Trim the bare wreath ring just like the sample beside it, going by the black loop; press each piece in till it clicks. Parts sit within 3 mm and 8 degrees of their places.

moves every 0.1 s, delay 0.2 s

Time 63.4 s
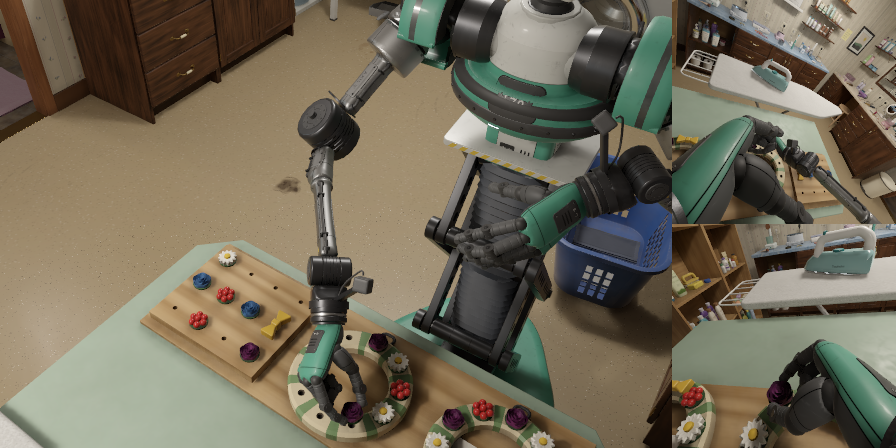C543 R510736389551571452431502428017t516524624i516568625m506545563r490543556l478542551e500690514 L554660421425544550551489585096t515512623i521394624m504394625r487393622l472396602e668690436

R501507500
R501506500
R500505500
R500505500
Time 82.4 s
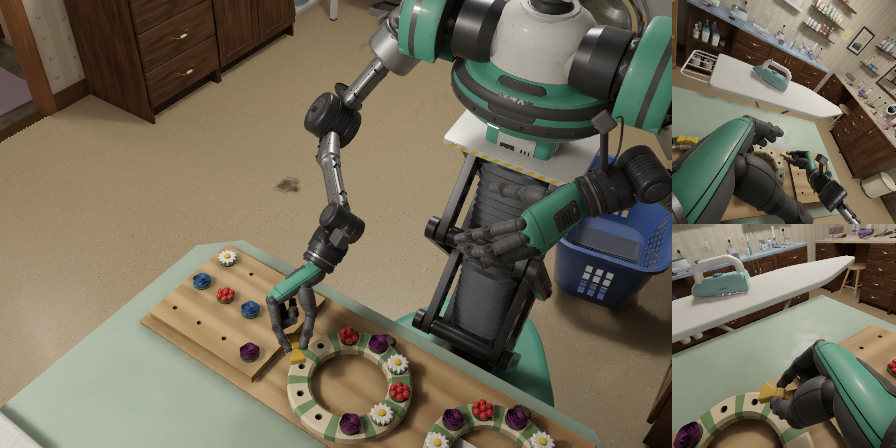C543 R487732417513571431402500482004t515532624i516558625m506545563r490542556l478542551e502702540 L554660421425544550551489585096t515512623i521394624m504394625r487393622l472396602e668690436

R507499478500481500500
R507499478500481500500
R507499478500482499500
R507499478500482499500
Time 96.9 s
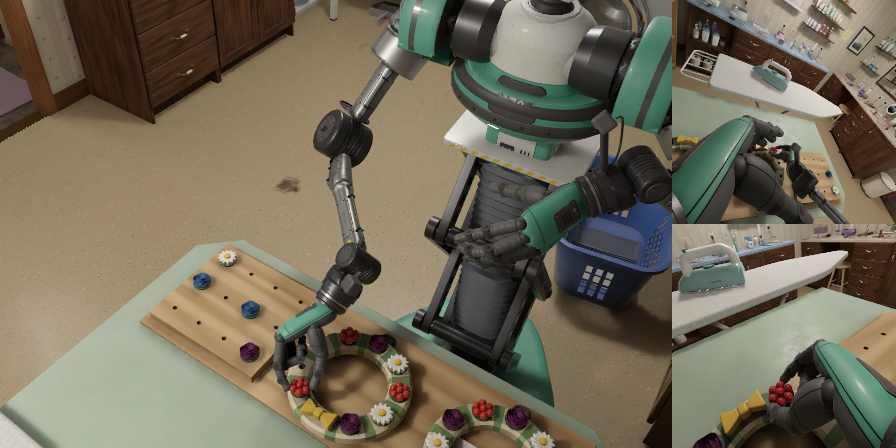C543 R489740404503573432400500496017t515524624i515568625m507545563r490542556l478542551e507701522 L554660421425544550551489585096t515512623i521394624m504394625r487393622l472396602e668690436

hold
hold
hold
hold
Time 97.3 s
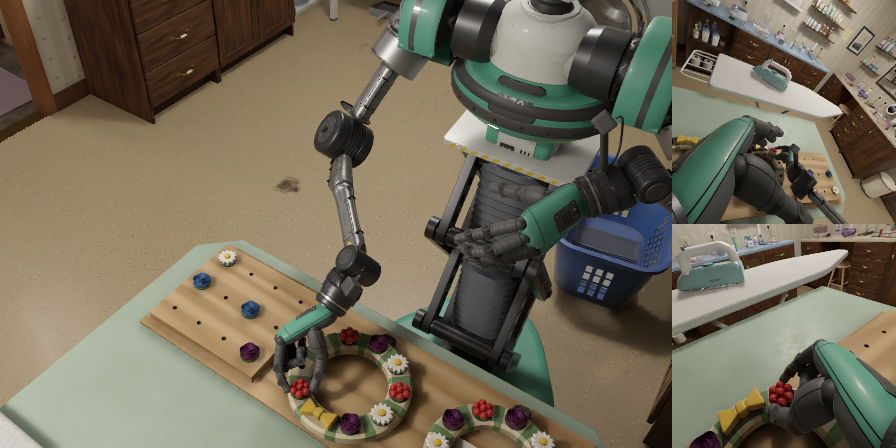C543 R489741404503573432400500496017t515524624i515568625m507545563r490543556l478542551e507701522 L554660421425544550551489585096t515512623i521394624m504394625r487393622l472396602e668690436

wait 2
Rt502526492i504475491m500500501
R500501500t503532489i505470488
R500503500i505469487
R501505500t503532488
R501507501m500500499
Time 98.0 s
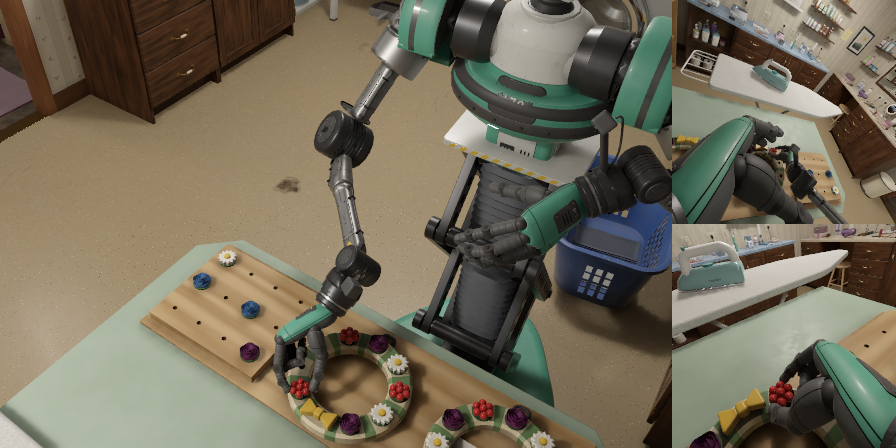C543 R489742403503573432400500496017t514524624i515567625m507545563r490543556l478542551e507701522 L554660421425544550551489585096t515512623i521394624m504394625r487393622l472396602e668690436

R500508501
R500509502
R499511502
hold
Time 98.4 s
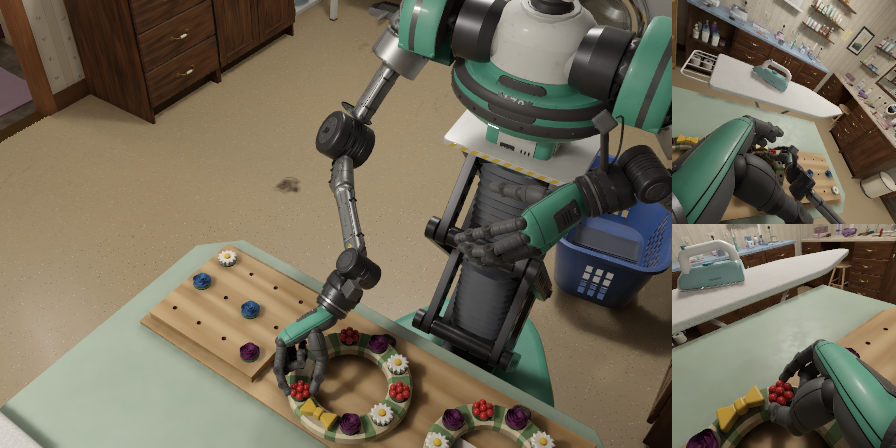C543 R489743404502573431400500496016t515525624i516568625m507545563r490543556l478542551e508702522 L555660421425544550551489585096t515512623i521394624m504394625r487393622l472396602e668690436

R500510501
hold
hold
R500507501t500516496i501483495
R500506501t499500500i500499500
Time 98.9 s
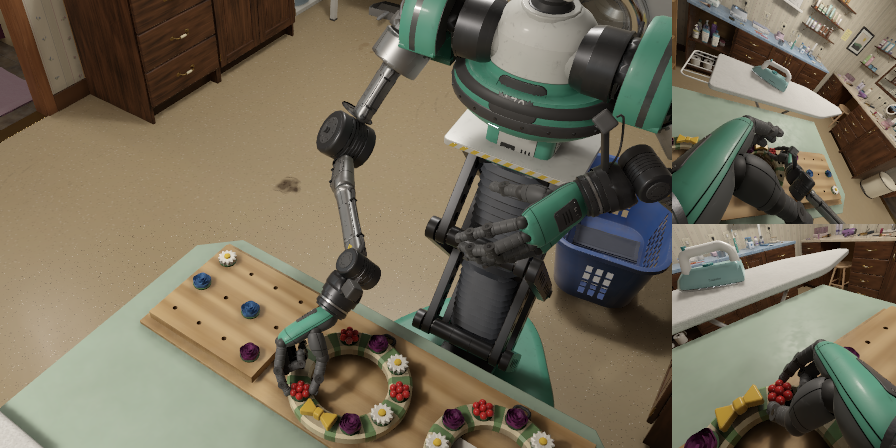C543 R489744404502572431400500496016t517525624i517568625m507545562r490543556l478542551e508702522 L555660421425544550551489585096t515512623i521394624m504394625r487393622l472396602e668690436

R500504501t500499500i500501500e498498499
R500502501t499499500i500501500
R500498500t500498500i500501500
R500495500t500498500i500502500
R500491500t499491500i500509500m500499504r500498503l501498502
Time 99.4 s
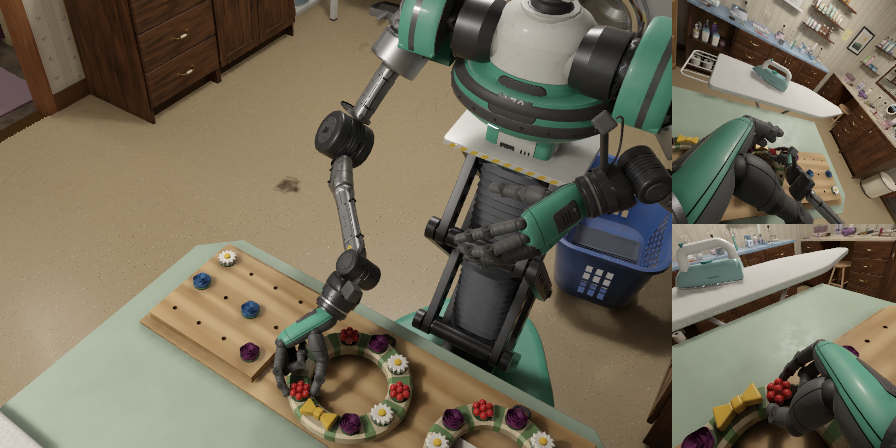C543 R489744404503573432400500496019t517523624i517570625m507545562r490543556l478542551e507702522 L554660421425544550551489585096t515512623i521394624m504394625r487393622l472396602e668690436

R499487501t499492500i499509500m500499506r500497504l501498503
R495482505500499500500t499494500i499506500r500498506l501498506
R489478510500497500500t499498500m499500506
R477483521500495500500m499500506
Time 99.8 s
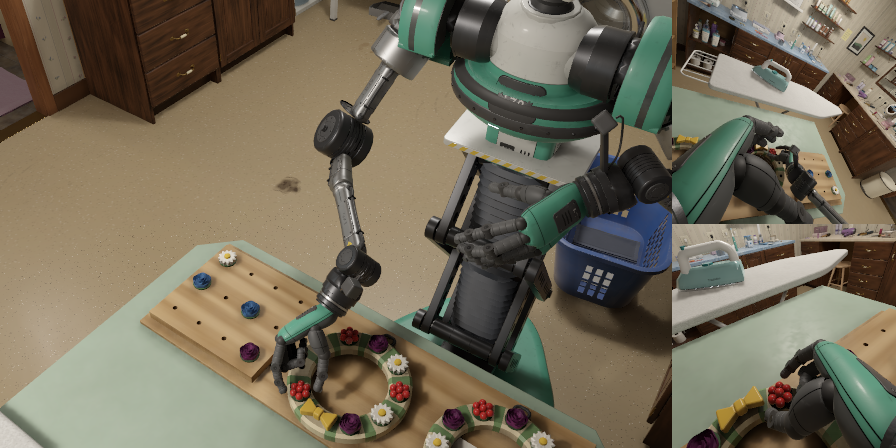C543 R489742404503573432400500496027t516518624i516576626m507544565r490542558l478541552e507701522 L555660421425544550551489585096t515512623i521394624m504394625r487393622l472396602e668690436

R467491530500494500500r500500502l500500502e473489536
R462497536500493500500m500500503r500500502l500500502e472486541
R462499536500492500500r500500502e475484540
R466501532500493499500r500500502e480484535
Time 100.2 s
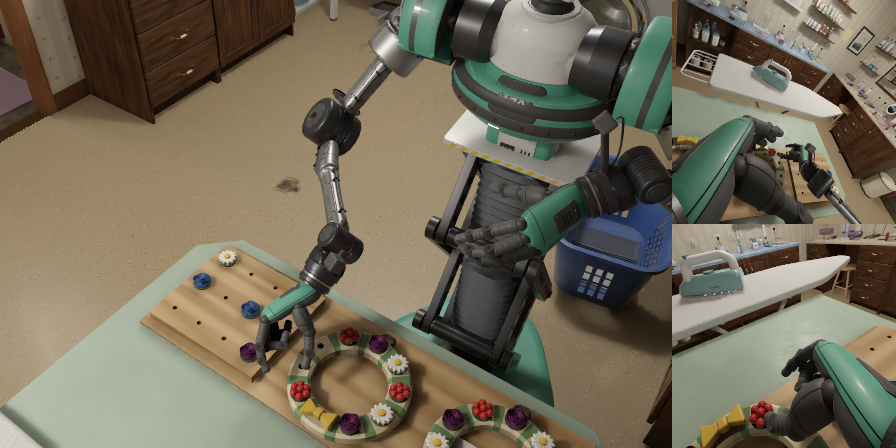C543 R483735410506573432400500492033t515514624i516579625m506544572r490540563l479539557e499699532 L555660421425544550551489585096t515512623i521394624m504394625r487393622l472396602e668690436

R472504526500495499500e485486528
R481506517500496500500
R489509510500497500500
R496506504
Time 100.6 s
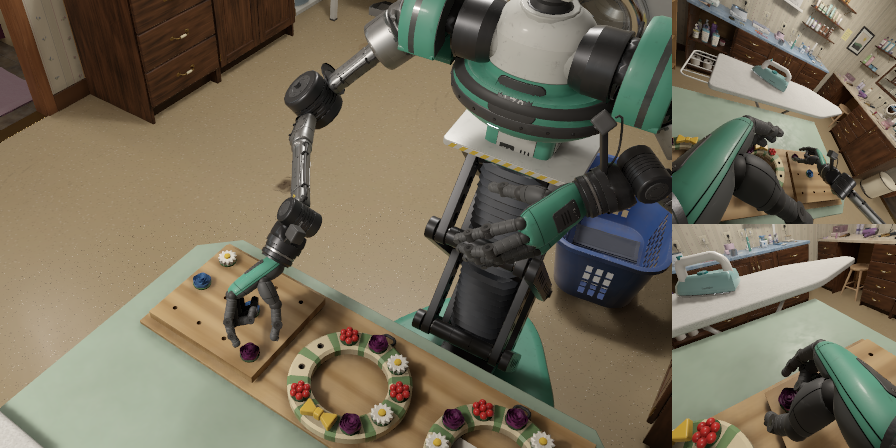C543 R468735425513573433402501481033t515514624i516579625m506544574r490540565l478539559e491692546 L554660421425544550551489585096t515512623i521394624m504394625r487393622l472396602e668690436

R499502502
hold
hold
hold
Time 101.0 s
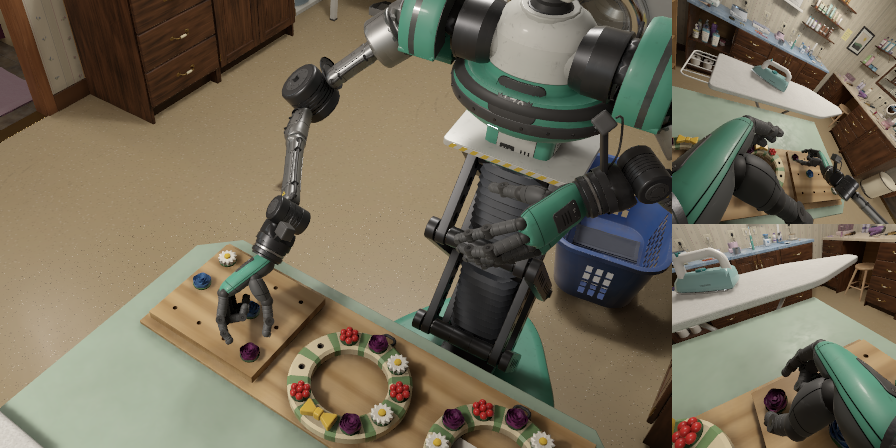C543 R465738427515573434402501479033t515514624i516579625m506544574r490540566l478539559e490691549 L554660421425544550551489585096t515512623i521394624m504394625r487393622l472396602e668690436

R502509495t500505500i500495500
R503517491
R503518491t500505500i500495500
R502512495500500501500t500504500i500495500
R501507498t500504500i500495500
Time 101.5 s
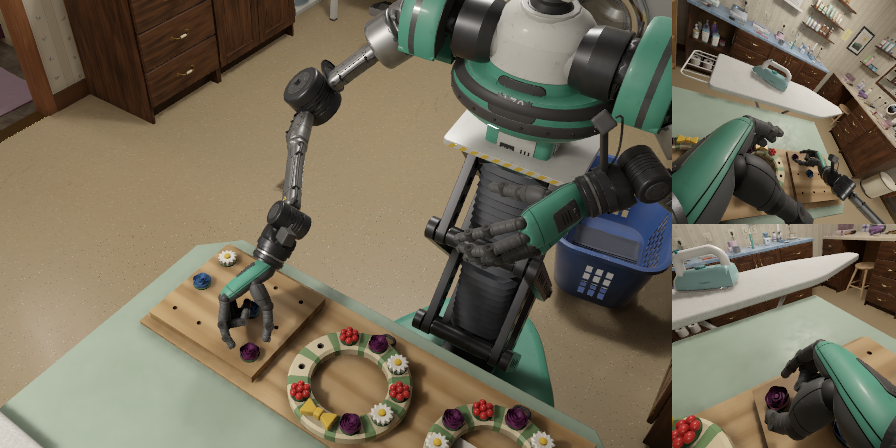C543 R465740426515573434402501479029t515516624i516577626m506544574r490540566l478539559e492693546 L554660421425544550551489585096t515512623i521394624m504394625r487393622l472396602e668690436

Ri499495500
Rt499504500i499495500
Rt500504500i500499500
Rt500504500
